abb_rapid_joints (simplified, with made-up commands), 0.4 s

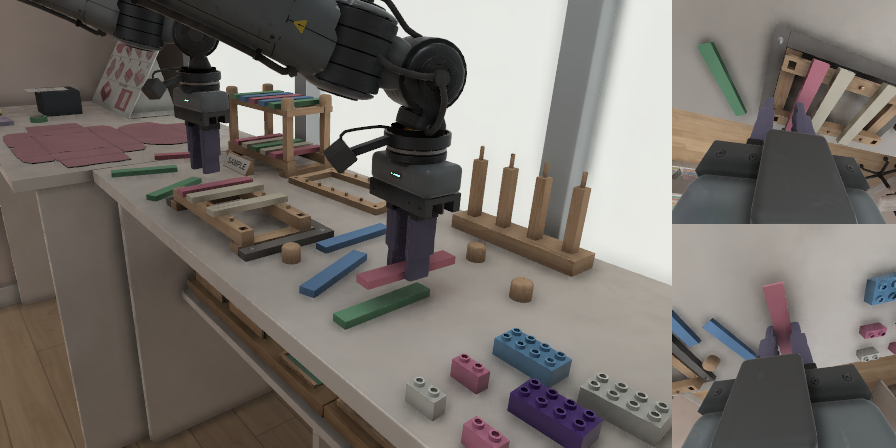R joints -19 -7 20 94 1 -73 -17, 268 -339 50, 0 -1 -100, -9 -100 1, 21. L joints -21 11 -34 100 13 -76 29, 227 107 73, 0 0 -100, 10 -99 0, 28. Torso joints 697. Base. Camera -133 -715 308, 58 73 -36, 79 -61 2
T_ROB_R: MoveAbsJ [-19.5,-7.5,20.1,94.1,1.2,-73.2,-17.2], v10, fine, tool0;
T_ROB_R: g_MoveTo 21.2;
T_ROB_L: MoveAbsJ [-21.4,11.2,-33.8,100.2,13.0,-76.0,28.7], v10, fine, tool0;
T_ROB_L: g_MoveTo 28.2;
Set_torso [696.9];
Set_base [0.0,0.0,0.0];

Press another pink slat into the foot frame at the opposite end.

T_ROB_R: MoveAbsJ [-25.8,-5.3,0.5,98.9,14.7,-72.2,-13.3], v300, fine, tool0;
T_ROB_R: g_MoveTo 0.2;
T_ROB_L: MoveAbsJ [-30.2,6.4,-16.1,101.9,7.8,-71.1,32.1], v200, fine, tool0;
T_ROB_L: g_MoveTo 38.2;
Set_base [0.0,0.1,0.0];
